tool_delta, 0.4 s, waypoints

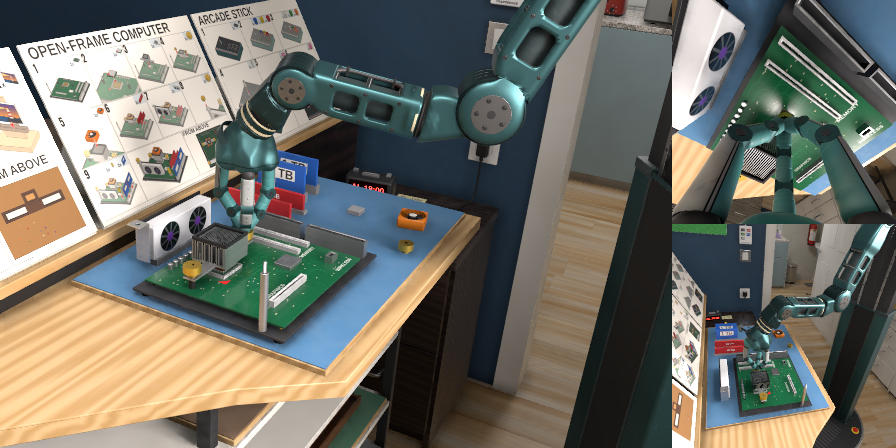R -105 477 1039, -2 100 1, 94 2 -35, 0, tips 0 -7 152, 6 4 152, -7 4 152. Base. Camera 563, 3 41 91, 100 -7 0

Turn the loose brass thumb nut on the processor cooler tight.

R500501515498500598512t500518490i478488485m520489486
